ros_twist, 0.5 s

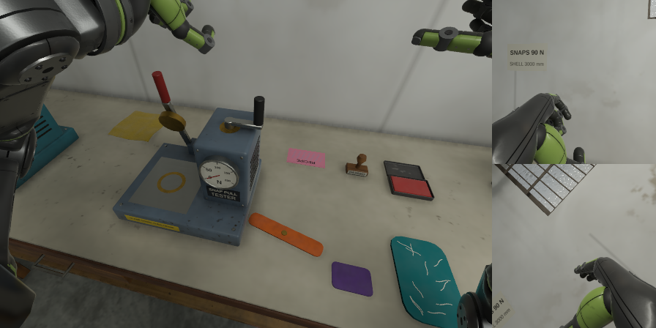R 464 -139 491, 58 80 14, 73 -59 35, 96, tips 15 -12 123, 21 106 124, 4 106 125, -13 107 122, -28 104 102. L 444 156 474, 70 -47 -54, -71 -43 -55, 30, tips 16 -16 109, 16 -78 109, 6 -43 74, -10 -40 66, -22 -39 59. Camera 102 20 551, 70 17 -70, 24 -97 0

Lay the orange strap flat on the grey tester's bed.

right_twist: {linear: {x: 0.000, y: -0.001, z: 0.000}, angular: {x: 0.00, y: 0.00, z: 0.00}}
right_gripper: {position: 0.096}
right_thumb: {thumb_x: 0.000, thumb_y: 0.000, thumb_z: 0.000}
right_index: {index_x: 0.000, index_y: 0.000, index_z: 0.000}
right_middle: {middle_x: 0.000, middle_y: 0.000, middle_z: 0.000}
right_ring: {ring_x: 0.000, ring_y: 0.000, ring_z: 0.000}
right_little: {little_x: 0.000, little_y: 0.000, little_z: 0.000}
left_twist: {linear: {x: 0.007, y: -0.148, z: -0.182}, angular: {x: 0.42, y: 0.34, z: -0.28}}
left_gripper: {position: 0.031}
left_thumb: {thumb_x: 0.000, thumb_y: 0.000, thumb_z: 0.000}
left_index: {index_x: 0.000, index_y: 0.000, index_z: 0.000}
left_middle: {middle_x: 0.000, middle_y: 0.000, middle_z: 0.000}
left_ring: {ring_x: 0.000, ring_y: 0.000, ring_z: 0.000}
left_little: {little_x: 0.000, little_y: 0.000, little_z: 0.000}
